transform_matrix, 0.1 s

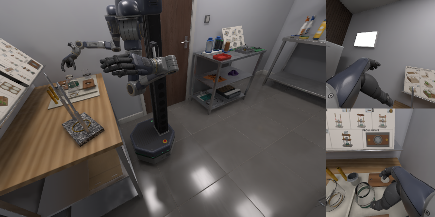R 540 -392 1011, 20 54 -82, 94 -35 0, 78, tips 15 0 124, 24 93 126, 6 93 125, -10 40 66, -21 39 60. L 240 475 1221, 92 -28 -26, -38 -63 -68, 96, tips 15 12 123, 21 -106 124, 4 -106 125, -13 -107 122, -28 -104 102. Base. Camera 272 954 1385, -32 -71 -62, -89 45 -5
right matrix: 0.289 0.936 0.200 0.540 0.767 -0.351 0.536 -0.392 0.572 -0.002 -0.820 1.011; gripper: 0.078; thumb: 0.015 0.000 0.124; index: 0.024 0.093 0.126; middle: 0.006 0.093 0.125; ring: -0.010 0.040 0.066; little: -0.021 0.039 0.060
left matrix: -0.026 -0.383 0.923 0.240 -0.726 -0.627 -0.281 0.475 0.687 -0.678 -0.262 1.221; gripper: 0.096; thumb: 0.015 0.012 0.123; index: 0.021 -0.106 0.124; middle: 0.004 -0.106 0.125; ring: -0.013 -0.107 0.122; little: -0.028 -0.104 0.102
base: 0.000 0.000 0.000

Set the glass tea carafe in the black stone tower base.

right matrix: 0.282 0.936 0.209 0.543 0.750 -0.351 0.560 -0.389 0.598 -0.001 -0.802 1.014; thumb: 0.015 0.001 0.124; little: -0.021 0.039 0.059
left matrix: -0.026 -0.384 0.923 0.240 -0.726 -0.627 -0.281 0.475 0.687 -0.678 -0.263 1.221
